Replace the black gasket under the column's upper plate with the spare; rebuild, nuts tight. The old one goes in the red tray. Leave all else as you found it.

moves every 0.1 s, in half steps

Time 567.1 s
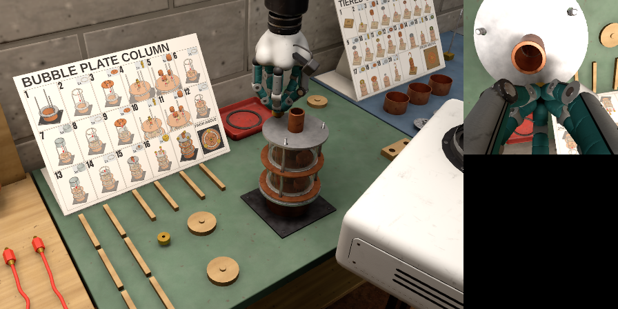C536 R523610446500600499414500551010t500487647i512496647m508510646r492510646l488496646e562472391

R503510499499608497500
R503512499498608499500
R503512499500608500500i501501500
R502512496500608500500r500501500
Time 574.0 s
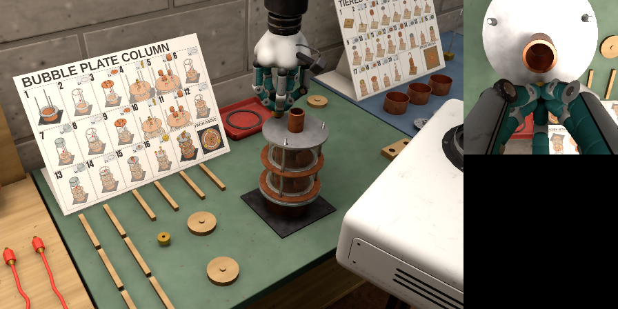C536 R523611447500600500411500545010t500487647i512495647m508510647r493510647l488496647e561472391

R501512498498608499500
R501510498498606499500i501502500
R501510498500606500500
R501510498500608500500
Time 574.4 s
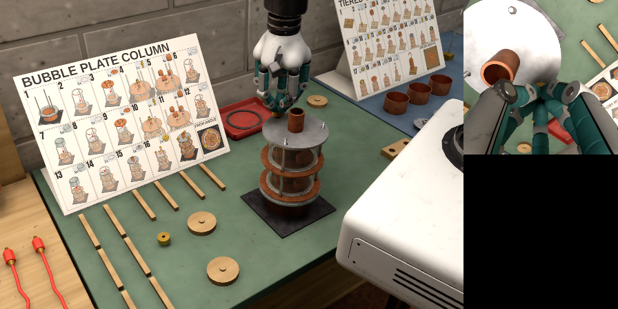C536 R523611447500600500469500595010t500487647i512496646m507510646r492510646l487496646e561472391

R501510498499608502500
R501510498499608502500
R501510498498608499500
R501510498498608499500i501500500
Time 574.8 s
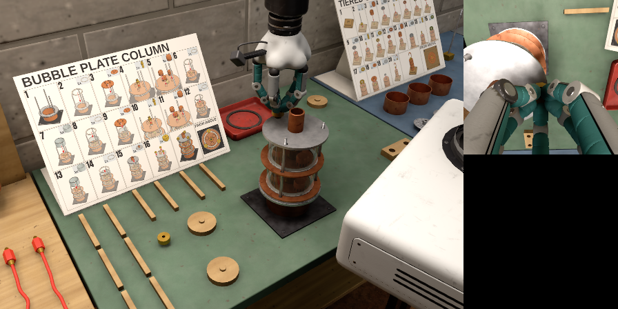C536 R523611446500600500547500588010t500487646i512496646m507510646r492510646l487496646e561472391

R501510498500606500500m501500500
R501510498500606500500m501500501l501499501
R501510498500608500500i500500501
R500510500500608500500l501498501
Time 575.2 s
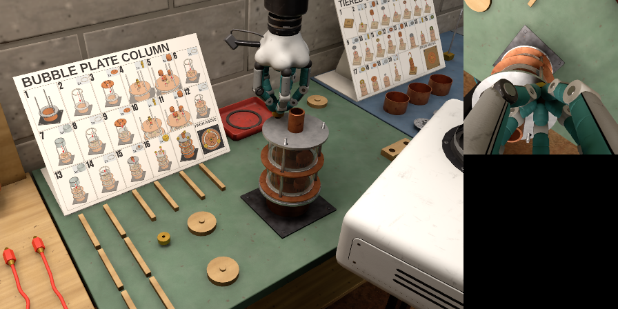C536 R523611446500600500592500538010t500487646i512496646m508510646r493511646l488497646e561472391

R500510500500608500500
R502512501500608500500
R502512501500608500500
R502512501500594500500
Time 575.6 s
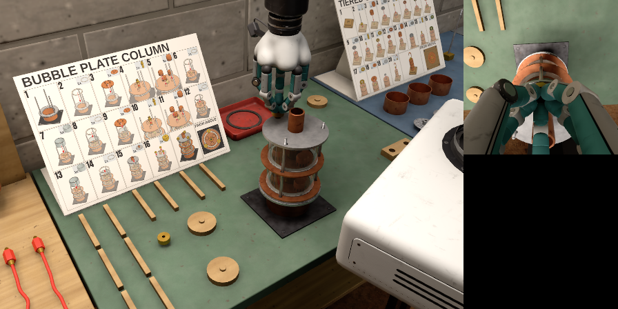C536 R523611446500600500588500452010t500487646i512496647m508510647r492511647l488497647e561472391

R503512499500554500500
Ri500499500l500497500
Rm500501500
R502510501498502499500
